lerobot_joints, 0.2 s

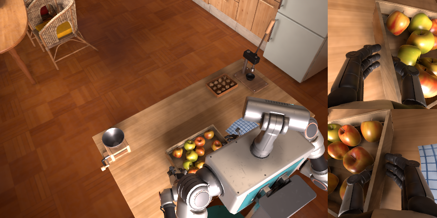R joints -37 19 0 123 -144 38 -100, 356 -188 60, 68 35 -64, 27 -94 -23, 10, tips 0 -14 145, 23 14 147, 0 14 147, -23 14 147. L joints -35 26 -8 127 -159 37 -79, 351 172 60, 69 -33 -64, -23 -94 23, 11, tips 0 16 145, 23 -12 146, 0 -12 146, -23 -12 146. Torso joints 888. Base. Camera -172 465 1452, 55 -26 -80, -49 -87 -6
{"right_j1.pos": -36.7, "right_j2.pos": 19.4, "right_j3.pos": -0.4, "right_j4.pos": 123.5, "right_j5.pos": -144.1, "right_j6.pos": 38.2, "right_j7.pos": -99.6, "right_grip.pos": 8, "right_thumb_x.pos": 0.0, "right_thumb_y.pos": -14.2, "right_thumb_z.pos": 145.2, "right_index_x.pos": 23.0, "right_index_y.pos": 13.8, "right_index_z.pos": 146.7, "right_middle_x.pos": 0.0, "right_middle_y.pos": 13.8, "right_middle_z.pos": 146.8, "right_ring_x.pos": -23.0, "right_ring_y.pos": 13.7, "right_ring_z.pos": 146.8, "left_j1.pos": -34.7, "left_j2.pos": 26.0, "left_j3.pos": -8.1, "left_j4.pos": 126.8, "left_j5.pos": -158.9, "left_j6.pos": 37.3, "left_j7.pos": -79.1, "left_grip.pos": 8, "left_thumb_x.pos": 0.0, "left_thumb_y.pos": 16.0, "left_thumb_z.pos": 144.7, "left_index_x.pos": 23.0, "left_index_y.pos": -12.1, "left_index_z.pos": 146.4, "left_middle_x.pos": 0.0, "left_middle_y.pos": -12.2, "left_middle_z.pos": 146.2, "left_ring_x.pos": -23.0, "left_ring_y.pos": -12.1, "left_ring_z.pos": 146.1, "t1.pos": 887.7, "forward.pos": 0.0, "left.pos": 0.0, "turn_left.pos": 0.0}

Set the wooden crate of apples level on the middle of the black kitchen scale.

{"right_j1.pos": -36.7, "right_j2.pos": 19.5, "right_j3.pos": -0.4, "right_j4.pos": 123.5, "right_j5.pos": -143.9, "right_j6.pos": 38.2, "right_j7.pos": -99.6, "right_grip.pos": 16, "right_thumb_x.pos": 0.0, "right_thumb_y.pos": -21.3, "right_thumb_z.pos": 144.2, "right_index_x.pos": 23.0, "right_index_y.pos": 19.0, "right_index_z.pos": 146.6, "right_middle_x.pos": 0.0, "right_middle_y.pos": 19.0, "right_middle_z.pos": 146.7, "right_ring_x.pos": -23.0, "right_ring_y.pos": 18.9, "right_ring_z.pos": 146.7, "left_j1.pos": -34.8, "left_j2.pos": 26.2, "left_j3.pos": -8.0, "left_j4.pos": 126.8, "left_j5.pos": -158.7, "left_j6.pos": 37.3, "left_j7.pos": -79.1, "left_grip.pos": 17, "left_thumb_x.pos": 0.0, "left_thumb_y.pos": 22.0, "left_thumb_z.pos": 143.7, "left_index_x.pos": 23.0, "left_index_y.pos": -18.9, "left_index_z.pos": 146.3, "left_middle_x.pos": 0.0, "left_middle_y.pos": -19.2, "left_middle_z.pos": 146.2, "left_ring_x.pos": -23.0, "left_ring_y.pos": -18.1, "left_ring_z.pos": 146.1, "t1.pos": 887.7, "forward.pos": 0.0, "left.pos": 0.2, "turn_left.pos": 0.0}
